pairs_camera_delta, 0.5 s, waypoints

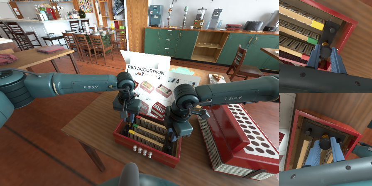R 135 175 436, 0 79 62, 20 60 -77, 24. L -52 126 500, -1 78 62, -97 -16 19, 24. Base. Head -4 38. Camera 522, 0 -79 -62

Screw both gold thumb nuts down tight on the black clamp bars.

R: position x=+1 y=-1 z=+2 rotation rx=+0.0 ry=-32.0 rz=-25.2 grip=+15 | L: position x=+0 y=+0 z=+1 rotation rx=+0.4 ry=-31.9 rz=-25.2 grip=+15
